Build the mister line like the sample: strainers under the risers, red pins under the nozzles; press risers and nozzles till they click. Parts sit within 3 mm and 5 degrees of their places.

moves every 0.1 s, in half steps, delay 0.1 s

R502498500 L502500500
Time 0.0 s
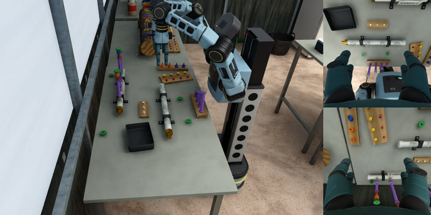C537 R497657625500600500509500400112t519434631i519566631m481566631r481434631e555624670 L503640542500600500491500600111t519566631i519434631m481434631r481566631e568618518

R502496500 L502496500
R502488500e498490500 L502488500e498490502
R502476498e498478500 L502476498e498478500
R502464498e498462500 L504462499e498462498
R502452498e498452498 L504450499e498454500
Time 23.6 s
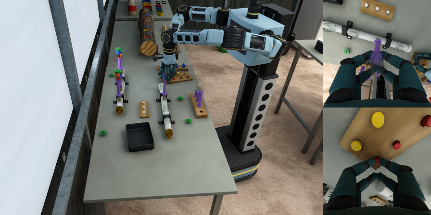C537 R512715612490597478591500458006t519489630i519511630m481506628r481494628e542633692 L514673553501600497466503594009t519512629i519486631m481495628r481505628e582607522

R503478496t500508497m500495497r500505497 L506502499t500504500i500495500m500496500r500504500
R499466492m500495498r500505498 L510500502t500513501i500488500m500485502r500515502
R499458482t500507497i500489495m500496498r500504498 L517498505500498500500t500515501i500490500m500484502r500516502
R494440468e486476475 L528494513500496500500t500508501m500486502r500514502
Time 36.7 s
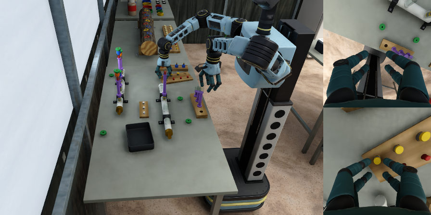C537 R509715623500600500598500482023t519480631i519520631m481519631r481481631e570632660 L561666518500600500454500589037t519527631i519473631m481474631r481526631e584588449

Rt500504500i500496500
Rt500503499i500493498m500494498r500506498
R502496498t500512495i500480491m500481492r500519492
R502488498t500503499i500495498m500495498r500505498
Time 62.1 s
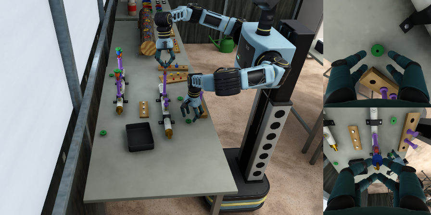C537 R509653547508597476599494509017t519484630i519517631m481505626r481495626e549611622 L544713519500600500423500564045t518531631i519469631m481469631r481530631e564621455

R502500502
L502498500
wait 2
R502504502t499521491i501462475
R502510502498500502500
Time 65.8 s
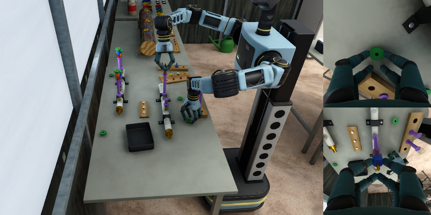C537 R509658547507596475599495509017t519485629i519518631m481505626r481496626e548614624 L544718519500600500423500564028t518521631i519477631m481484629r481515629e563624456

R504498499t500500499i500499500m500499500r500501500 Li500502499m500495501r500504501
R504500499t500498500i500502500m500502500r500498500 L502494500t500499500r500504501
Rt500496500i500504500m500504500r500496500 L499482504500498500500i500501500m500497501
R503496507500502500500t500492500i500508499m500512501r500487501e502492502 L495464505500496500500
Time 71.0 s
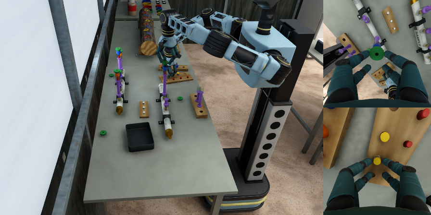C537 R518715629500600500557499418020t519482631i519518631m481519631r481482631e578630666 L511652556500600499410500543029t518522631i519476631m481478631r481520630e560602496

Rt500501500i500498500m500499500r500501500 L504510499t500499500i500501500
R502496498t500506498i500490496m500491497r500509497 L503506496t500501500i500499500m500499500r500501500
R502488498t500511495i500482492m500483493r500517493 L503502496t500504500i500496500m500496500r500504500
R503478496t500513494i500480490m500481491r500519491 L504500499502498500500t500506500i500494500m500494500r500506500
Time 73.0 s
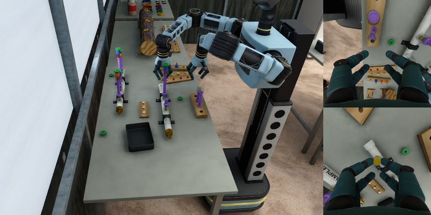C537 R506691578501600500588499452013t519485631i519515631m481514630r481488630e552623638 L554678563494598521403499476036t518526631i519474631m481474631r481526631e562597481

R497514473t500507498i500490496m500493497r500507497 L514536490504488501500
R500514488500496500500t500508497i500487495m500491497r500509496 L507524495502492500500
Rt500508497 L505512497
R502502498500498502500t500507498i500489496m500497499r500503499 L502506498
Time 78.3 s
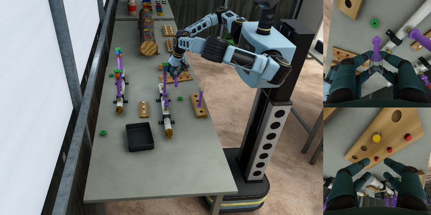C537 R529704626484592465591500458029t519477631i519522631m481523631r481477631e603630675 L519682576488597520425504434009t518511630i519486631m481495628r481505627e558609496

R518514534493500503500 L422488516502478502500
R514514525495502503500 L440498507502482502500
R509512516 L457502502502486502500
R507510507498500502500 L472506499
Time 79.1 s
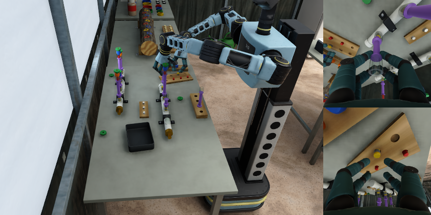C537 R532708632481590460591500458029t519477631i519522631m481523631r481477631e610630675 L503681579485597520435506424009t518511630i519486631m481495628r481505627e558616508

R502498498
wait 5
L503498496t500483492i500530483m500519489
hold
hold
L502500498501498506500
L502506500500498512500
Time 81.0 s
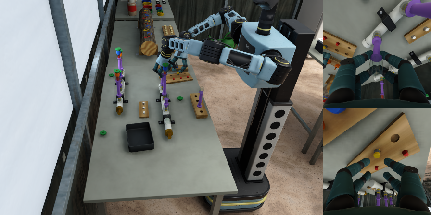C537 R532708632481590460591500458029t519477631i519522631m481523631r481477631e610630675 L503685579480596519436502423009t518511630i519486631m481495628r481505627e558616507

L502508498
L502516498
L502524498
L500530500
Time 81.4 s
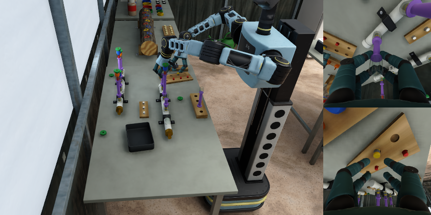C537 R532708632481590460591500458029t519477631i519522631m481523631r481477631e610630675 L503685579480596519436502423009t518511630i519486631m481495628r481505627e558617507

L498538502
L498542502t501480490m500521487r500480487
Lt501478489i500533481m500524484r500476485
Lt501475486i500536477m500527480r500473481
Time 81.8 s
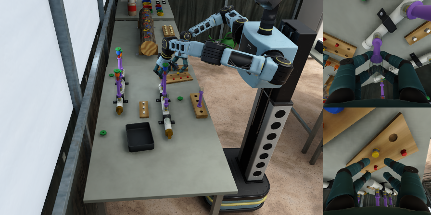C537 R533708632481590460591500458029t519477631i519522631m481523631r481477631e610629675 L503687579480596519436502423008t518511630i519486629m481495628r481505627e558619508

L495530503502502502500t500474485i500538475m500529478r500472479
Li500539474r500471478
Lt500473485i500540473m500530476r500470477
Lt500472483i500541471m500532474r500469475
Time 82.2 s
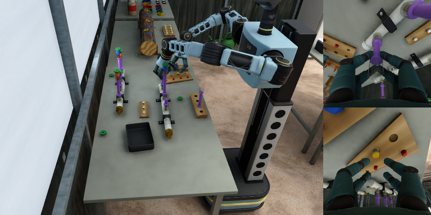C537 R533708632481590460591500458029t519477631i519522631m481523631r481477631e610630675 L503688579480596519435502424008t518511629i519486629m481495628r481505627e558619508

R496508501 L496520501r500468475
R496518501 L498506502
R496524499 L498496500
R496526499 L498492500
R500520500t500505500i500495500m500495500r500505500 L500492500
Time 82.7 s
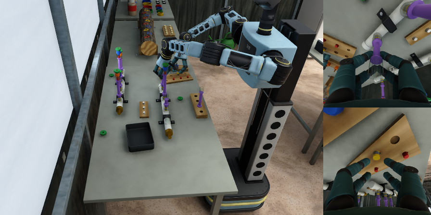C537 R532710632481590460591500458029t519477631i519522631m481523631r481477631e609630675 L503687579480596519435502424008t518511629i519486630m481495628r481505627e558618508

R502512498 L500492500
R502506498i500495500r500505500 Lt500473484m500531475r500469476
Rt500505500i500495500m500495500r500505500
Rt500503499i500494498m500495498r500505498 Lt500473484i500540472m500530476r500470477
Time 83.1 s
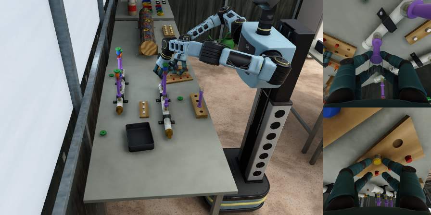C537 R532713632481590460591500458020t519482631i519518631m481518631r481482631e608630675 L503687579480596520435502424008t518511629i519486630m481495628r481505627e558618507

Rt500513495i500479491m500480492r500521491
Rt500503499i500495498m500495498r500505498 Lt500474485i500539473m500529477r500471478
Rt500509497i500487495m500490496r500510496
Rt500515494i500478489m500485493r500514493 Lt500480490i500531482m500523485r500478485
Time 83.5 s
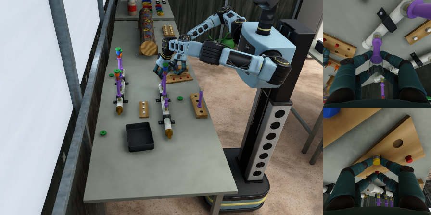C537 R532713632481590460591500458011t519486630i519513630m481507627r481494627e608630675 L503687579480596520435502424008t519511629i519486630m481495628r481505627e558617507

Ri500477489m500485492r500515492 L500496500t500493497i500511496m500508496r500492496
Ri500479490m500488494r500513494 L498498500t500501500i500499500m500499500r500501500
Rt500512496i500482492m500491496r500510496 Lt500503500i500497500m500497500r500503500
R502498498t500510496i500484493m500493497r500508497 L500496498t500504500i500495500m500496500r500504500
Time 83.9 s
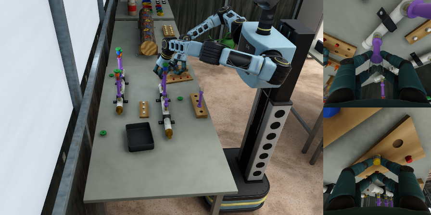C537 R532713632481590460591500458010t519487630i519513630m481506627r481495627e608630675 L503687579479596520435502424011t519513630i519485630m481494628r481506628e558617507

R502488498i500485494m500494497r500506497 L503484496498500498500t500514501i500488500m500485502r500515502
R503476496t500507497i500488495m500496498r500504498 L505462495496504497500t500511501i500490500m500484502r500516503
R505466485t500506498i500490496m500498499r500501499 L511432494495506495500i500494500m500486502r500514502
R506462469500502500500t500505499i500491497m500499500r500501500 L518404493493510493500t500503500m500492501r500508501
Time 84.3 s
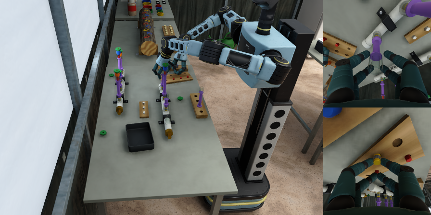C537 R532712632481590460591500458011t519487630i519513630m481507628r481494628e608630675 L503685579480596519435502424032t519524631i519475631m481482630r481518630e558617507

R509458437500504500500i500492497m500500501r500501500 L531386485490512490500m500495501r500505501
R510456408500504500500t500505498r500501500 L545378478490514490500
R515456383500504500500t500504498i500494498m500501500r500499500 L566384463490514490500
R515458371500506500500t500503499i500495499m500502501r500497501 L582396450490512490500e518422446
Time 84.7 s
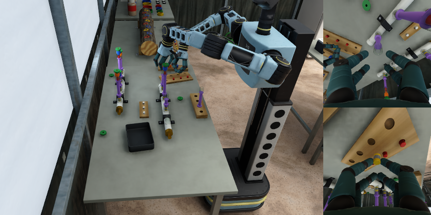C537 R533705624481590461590500456012t519486631i519514630m481508629r481493628e609629675 L507667577486598515430501429036t519527631i519474631m481474631r481526631e559608506

R512458364498506500500t500502499i500497499m500503500r500496501 L597418434490512490500
R511460362498506500500t500503499i500495498m500502500r500498500 L605438423489510492500
R509462361498506502500e403500476 L611456414489510492500
R507462361498508502500t500505499i500491497m500497499r500504499e390492466 L610470406489510492500
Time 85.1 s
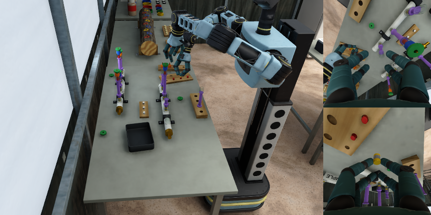C537 R534698602480590462588500453012t519486630i519514631m481510629r481490629e599630674 L522652568491599511425500434036t519527631i519474631m481474631r481526631e563595494

R505462361500508502500t500508497i500488495m500493497r500507497 L608478399490510490500
R501464360500508500500t500509497i500487495m500492497r500508497 L604482395492510490500
R499464362500506500500t500508497m500495498r500504498 L601482392491508492500
R493464360498506500500t500506498i500490497m500498500r500502500 L599482390491508492500
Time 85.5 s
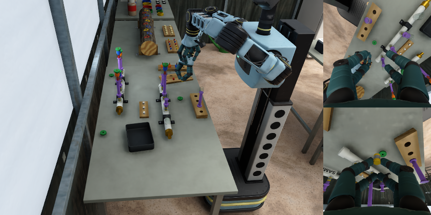C537 R535692579478590463586501449011t519486630i519514631m481507628r481494628e580628667 L540647552495600506422500438036t519527631i519474631m481474631r481526631e568589477

R491464360498508500500t500505498i500491497m500500501r500500501 L597478389
R487466359498508500500t500504499i500493498m500501501r500499501e397484384 L593474391493506495500
R480468360498508502500t500503499i500494498m500502501r500498501e410482378 L587470398493506495500
R476470362498508502500t500502500i500495499m500503501r500497501e424482368 L579470409
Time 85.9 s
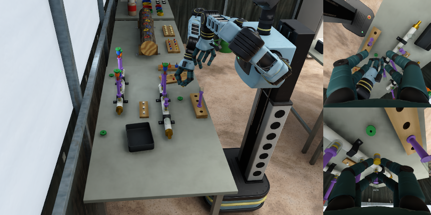C537 R533687555477590464584500446012t519486630i519514631m481508629r481493629e560626649 L555644534497600503419499441036t519527631i519474631m481474631r481526631e577587459

R470474362498508502500i500496499m500503501r500497501 L563474430
R463478365498508502500t500502500i500497499m500503501r500497501 L545480453497502495500
R457482368498508502500m500503501r500497501 L527486474
R450488371498508502500t500502499
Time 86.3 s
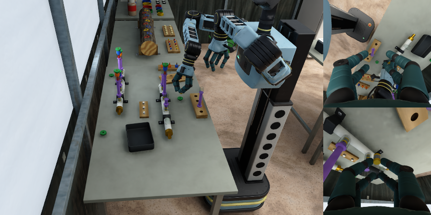C537 R528682532475590465582500442013t519485631i519514631m481511630r481490630e548624627 L567639521499600501418499443036t519527631i519474631m481474631r481526631e586588447

R445498378498508502500t500501499i500497499
R443508386498508502500i500498499
R446520405m500501500r500499500
R452530426500506502500i500497499
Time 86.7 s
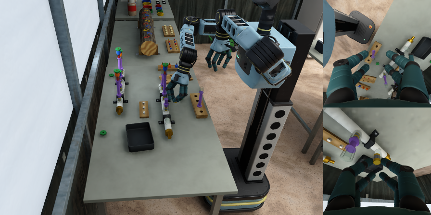C537 R519682510473590466579500438013t519485631i519514631m481512630r481488630e545625604 L568638519500600500418500443036t519527631i519474631m481474631r481526631e587588446

R464538453t500503499i500495498m500498499r500502499
R474540473498504502500t500505499i500493498m500496499r500504499
R486536489i500492497m500495498r500505498
R492526499498502502500t500505498i500492497m500496498
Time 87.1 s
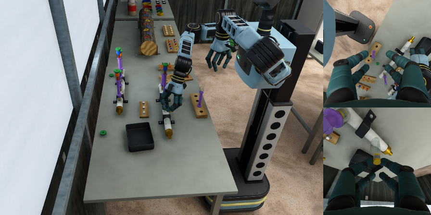C537 R513687499473590467577500436012t519486631i519514631m481511630r481489630e547629592 L568638519500600500418500443036t519527631i519474631m481474631r481526631e587588446

R498514502t500504499i500493498m500499500r500501500
Rt500503499i500495499m500502501r500498501
Rt500502499i500496498m500503501r500497501
Ri500496499m500503501r500497501
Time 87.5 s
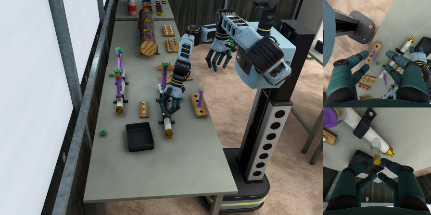C537 R512691498472590466577500436012t519486631i519514631m481509629r481492629e547631591 L568638519500600500418500443036t519527631i519474631m481474631r481526631e587588446

Rt500501500i500497499m500503501r500497501
hold
Rt500502499i500496498m500501500r500499500
Rt500502499i500496499
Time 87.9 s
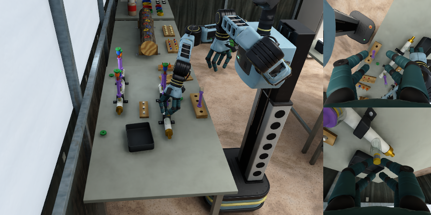C537 R512691498472590466577500436013t519485631i519514631m481512630r481489630e547631591 L568638519500600500418500443036t519527631i519474631m481474631r481526631e587589446

Ri500497499
Rt500503499i500495498m500498499r500502499
Rt500505498i500492497m500495498r500505498
Rt500506498i500491497
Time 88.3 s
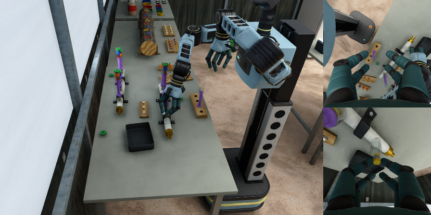C537 R512691498472590466577500436013t519485631i519514631m481512630r481489630e547631591 L568638519500600500418500443036t519527631i519474631m481474631r481526631e587589446

R502500502i500491497m500495499r500505499
hold
R501500504t500504499i500492497m500499500r500501500 L501500506
R501500506t500503499i500494498m500502500r500498500
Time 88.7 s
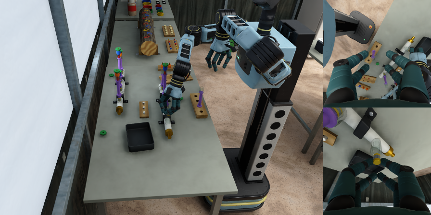C537 R511691498472590466577500436012t519486631i519514631m481507629r481493629e547631591 L568638519500600500418500443036t519527631i519474631m481474631r481526631e587588446

Ri500496499m500503501r500497501
Rt500502499m500504501r500496501
Rt500502500i500497499
Ri500496499
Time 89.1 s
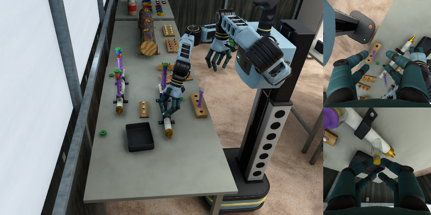C537 R511691499472590466577500436013t519486631i519514631m481510629r481490629e547631591 L568638520500600500418500443036t519527631i519474631m481474631r481526631e587588446

Rt500504499i500494498m500499500r500501500
R502500502t500503499i500495498m500499500r500501500
R504504503m500500501r500500501
R504510503i500497499m500501501r500499501
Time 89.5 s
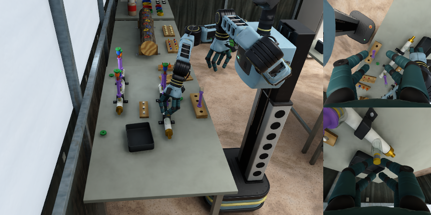C537 R511691499472590466577500436012t519486631i519514631m481511630r481490630e547631591 L568638520500600500418500443036t519527631i519474631m481474631r481526631e587588446

R504516503t500502499m500502500r500498500
R504518503m500502500r500498500
R502518502t500501499i500497499
R502514502t500501500i500498499
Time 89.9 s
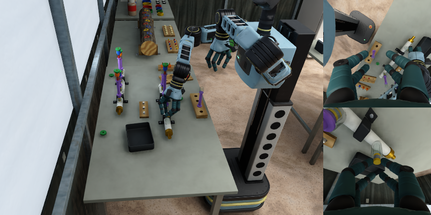C537 R512694499472590466577500436013t519486631i519514631m481513630r481488630e547633591 L568638520500600500418500443036t519527631i519474631m481474631r481526631e587588446

Rt500501500i500499500m500499500r500501500
R502504502t500499500i500502500m500501500r500499500
Rt500497500i500504500m500503500r500497500
R504496503t500493500i500507500m500507500r500492500
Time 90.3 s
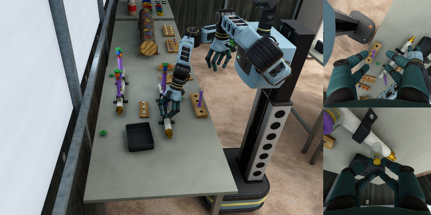C537 R511696499472590466577500436015t519484631i519516631m481513630r481488630e547634591 L568638520500600500418500443036t519527631i519474631m481474631r481526631e587588446

R506482503502496498500i500507500m500508501r500491501
R508464510502490498500e496476509
R518444522505484497500t500498500i500502500m500504501
R532432538507476495500t500501500i500498500m500501500r500499500
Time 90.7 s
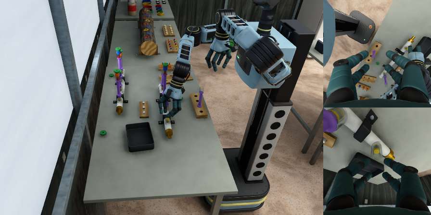C537 R512692500473590466579500438028t519478631i519523631m481520631r481479631e547632591 L568638520500600500418500443036t519527631i519474631m481474631r481526631e587588446

R548432561509470494500i500498500r500501500
R560442582511466494500r500501500 L503500505
R569460602511464494500 L500500510
R571478614511462494500 L497502516
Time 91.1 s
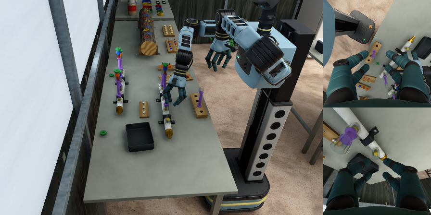C537 R520682510481593467588501452026t519479631i519521631m481521631r481479631e545626601 L568638520500600500418500443036t519527631i519474631m481474631r481526631e587588446

R565496622513460494500 L494510521500504500500
R559512624513460494500 L493522527500506500500
R550526627515462495500 L492536531500508500500
R544534628515462495500 L489548537500508502500
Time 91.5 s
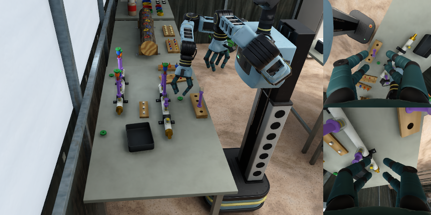C537 R531681530491595470596501473025t519479631i519521631m481521631r481480631e546624620 L567641523500600500417500445036t519527631i519474631m481474631r481526631e585588449

R536540628515462495500 L489558541500510502500
R528544629515460497500 L488566543500512502500e462506542
R519548629515462497500 L486568546500512500500e459508546
R513550630516462499500 L485568548500512500500
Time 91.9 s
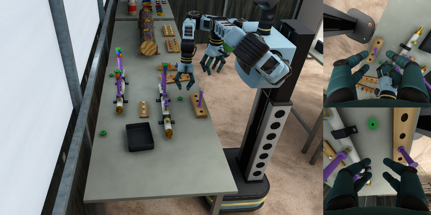C537 R536688552498597476600501495025t519479631i519521631m481521631r481480631e552627637 L564651530500600500413500450036t519527631i519474631m481474631r481526631e578589455

R505550629516462501500 L483566550502512500500
R501550628516462501500e554504571 L483562552502512500500
R495550629514462501500 L483558552502512500500
R491546628514462502500 L483552552502512502500
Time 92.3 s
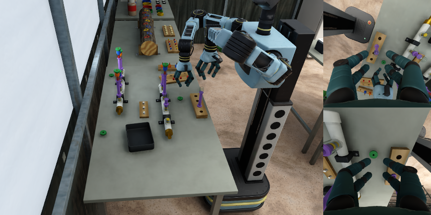C537 R536697574502599484599501517025t519479631i519521631m481521631r481480631e561629651 L561662539501600500410500456036t519527631i519474631m481474631r481526631e571591464

R485544629514462502500 L486548546502510502500
R483540627515462505500 L489546539502510502500
R481538618513464504500 L491542527
R481532608513468504500 L494540519502506500500
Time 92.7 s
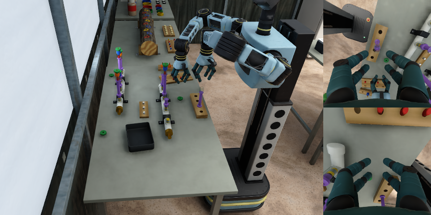C537 R533704596503600492592500538025t519479631i519521631m481521631r481480631e571630661 L558671547500600500408500462036t519527631i519474631m481474631r481526631e566594473

R479526592511472504500 L498534510500506500500
R482522576509478506500 L499530506
R487518559507482505500 L500524502500504500500
R490514543506488503500 L502520500
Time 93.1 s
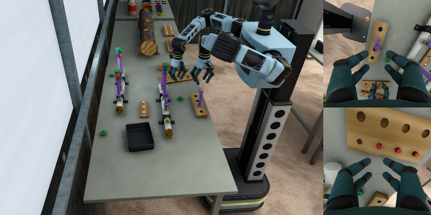C537 R530709611501600498585500553025t519479631i519521631m481521631r481480631e578631666 L557677549500600500406500465036t519527631i519474631m481474631r481526631e563597477

R493510527504492503500 L502514500
R497508516502494500500 L502510498502502502500
L502504498
hold
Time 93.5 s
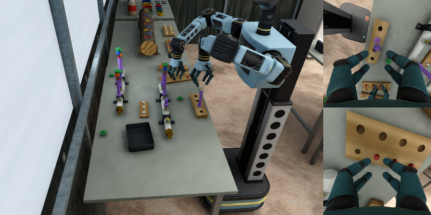C537 R528711616500600500582500557025t519479631i519521631m481521631r481480631e580631667 L557679549500600500406500466036t519527631i519474631m481474631r481526631e562599477

L502498498500500500500
hold
hold
L502500498
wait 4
R501498496 L503500494
R501496494
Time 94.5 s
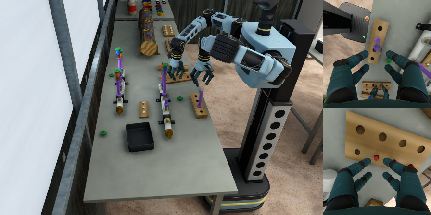C537 R528711616500600500582500557025t519479631i519521631m481521631r481480631e580631667 L557679549500600500406500466036t519527631i519474631m481474631r481526631e562599477

hold
hold
hold
R502500498
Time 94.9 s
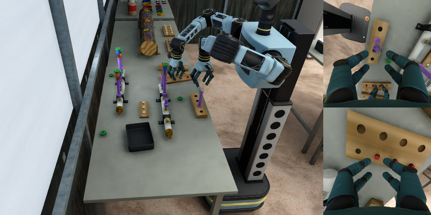C537 R528711616500600500582500557025t519479631i519521631m481521631r481480631e580631667 L557679549500600500406500466036t519527631i519474631m481474631r481526631e562599477

R500508498
R498518498
R498524500e489500494
R500522500t500505500i500495500m500495500r500505500
R502516498
